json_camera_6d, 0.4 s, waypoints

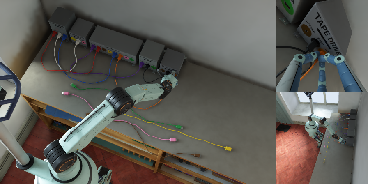R 220 -99 1860, 33 -37 87, 92 -8 -38, 7, tips 0 -14 147, -3 -2 137, -14 9 148. Base. Camera 2512, 0 -43 -90
{"arm": {"position": [0.220, -0.099, 1.860], "rotation": [-0.208, -0.928, -0.310, 0.920, -0.078, -0.384], "gripper": 0.007, "thumb": [0.000, -0.014, 0.147], "index": [-0.003, -0.002, 0.137], "middle": [-0.014, 0.009, 0.148]}, "base": [0.000, 0.000, 0.000]}

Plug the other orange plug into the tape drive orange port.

{"arm": {"position": [0.219, -0.099, 1.851], "rotation": [-0.213, -0.925, -0.316, 0.920, -0.081, -0.383], "gripper": 0.015, "thumb": [0.000, -0.021, 0.147], "index": [0.006, 0.004, 0.140], "middle": [-0.020, 0.011, 0.147]}, "base": [0.000, 0.000, 0.000]}
